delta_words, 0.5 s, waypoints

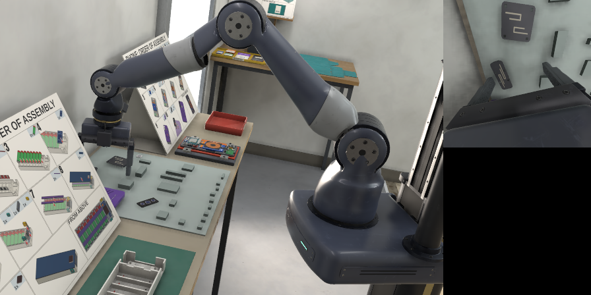R -216 560 1114, -1 100 0, 100 1 7, 106. Base. Camera 584, 5 39 92, 99 -14 0

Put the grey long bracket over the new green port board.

R right 1 down 8 B500500500
